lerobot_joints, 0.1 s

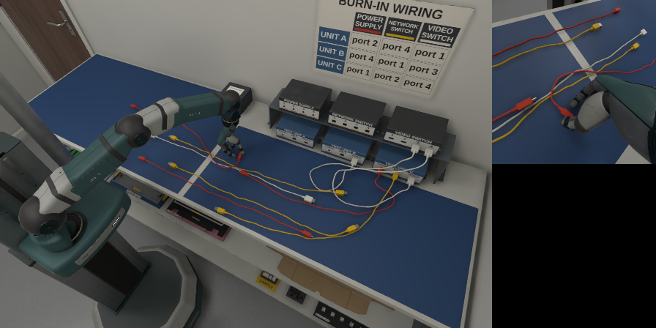R joints -67 67 44 79 -126, 337 575 885, 53 1 -85, -81 -28 -51, 15, tips 15 26 124, 15 68 125, 7 44 69. Torso joints 632. Base. Camera 826 -63 1819, -36 51 -78, 88 47 -10
{"j1.pos": -67.5, "j2.pos": 67.1, "j3.pos": 44.3, "j4.pos": 78.8, "j5.pos": -126.4, "grip.pos": 16, "thumb_x.pos": 14.6, "thumb_y.pos": 25.6, "thumb_z.pos": 124.4, "index_x.pos": 15.0, "index_y.pos": 67.5, "index_z.pos": 125.4, "middle_x.pos": 6.8, "middle_y.pos": 44.0, "middle_z.pos": 69.4, "t1.pos": 631.9, "forward.pos": 0.0, "left.pos": 0.0, "turn_left.pos": 0.0}

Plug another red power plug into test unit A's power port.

{"j1.pos": -67.6, "j2.pos": 62.4, "j3.pos": 48.6, "j4.pos": 76.9, "j5.pos": -121.0, "grip.pos": 17, "thumb_x.pos": 14.8, "thumb_y.pos": 25.7, "thumb_z.pos": 124.5, "index_x.pos": 15.2, "index_y.pos": 69.2, "index_z.pos": 125.3, "middle_x.pos": 5.8, "middle_y.pos": 44.1, "middle_z.pos": 71.2, "t1.pos": 632.0, "forward.pos": -0.1, "left.pos": 0.0, "turn_left.pos": 0.0}
